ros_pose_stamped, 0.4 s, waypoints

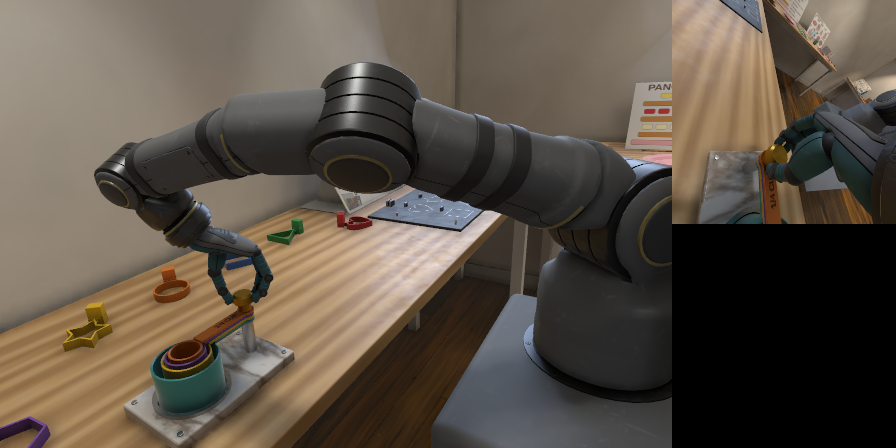R 490 118 969, 1 0 -100, -65 -76 -1, 23, tips 12 21 104, 20 57 105, 5 56 105. Base. Camera 48 472 1254, 57 -76 -33, -81 -58 -7
pose: {position: {x: 0.4896, y: 0.1175, z: 0.9686}, orientation: {x: -0.938, y: 0.347, z: -0.004, w: 0.002}}
gripper: {position: 0.0233}
thumb: {thumb_x: 0.0115, thumb_y: 0.0206, thumb_z: 0.1042}
index: {index_x: 0.0199, index_y: 0.0566, index_z: 0.1052}
middle: {middle_x: 0.0048, middle_y: 0.0563, middle_z: 0.1054}
base: {forward: 0.0000, left: 0.0000, turn_left: 0.000}

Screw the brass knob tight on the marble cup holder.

pose: {position: {x: 0.4899, y: 0.1184, z: 0.9685}, orientation: {x: -0.981, y: 0.195, z: -0.002, w: -0.001}}
gripper: {position: 0.0283}
thumb: {thumb_x: 0.0114, thumb_y: 0.0177, thumb_z: 0.1046}
index: {index_x: 0.0200, index_y: 0.0598, index_z: 0.1055}
middle: {middle_x: 0.0046, middle_y: 0.0595, middle_z: 0.1059}
base: {forward: -0.0001, left: 0.0000, turn_left: 0.000}
